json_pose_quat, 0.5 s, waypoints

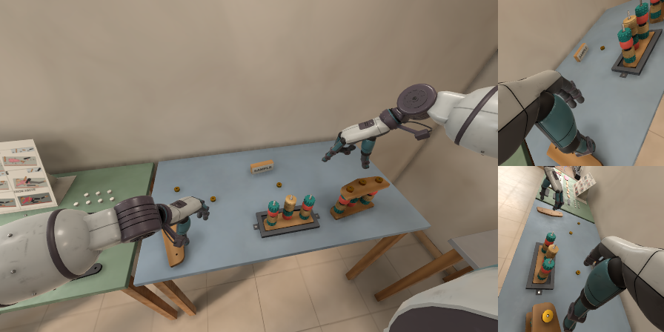R 534 -487 1057, 0 0 -100, 51 86 0, 79, tips 21 -9 153, 21 126 154, 9 55 93. L 507 65 918, 0 0 -100, -80 60 0, 79, tips 21 -8 154, 34 -108 155, 9 -107 155. Camera 139 -24 1527, 69 -19 -70, -27 -96 0
{"right": {"position": [0.534, -0.487, 1.057], "rotation": [0.002, -0.262, -0.965, -0.001], "gripper": 0.079, "thumb": [0.021, -0.009, 0.153], "index": [0.021, 0.126, 0.154], "middle": [0.009, 0.055, 0.093]}, "left": {"position": [0.507, 0.065, 0.918], "rotation": [0.001, -0.445, 0.895, 0.001], "gripper": 0.079, "thumb": [0.021, -0.008, 0.154], "index": [0.034, -0.108, 0.155], "middle": [0.009, -0.107, 0.155]}}

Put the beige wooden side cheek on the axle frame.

{"right": {"position": [0.534, -0.486, 1.058], "gripper": 0.058, "thumb": [0.021, 0.003, 0.153], "index": [0.022, 0.106, 0.155]}, "left": {"position": [0.541, 0.136, 0.911], "rotation": [0.001, -0.217, 0.976, -0.009], "middle": [0.009, -0.108, 0.155]}}
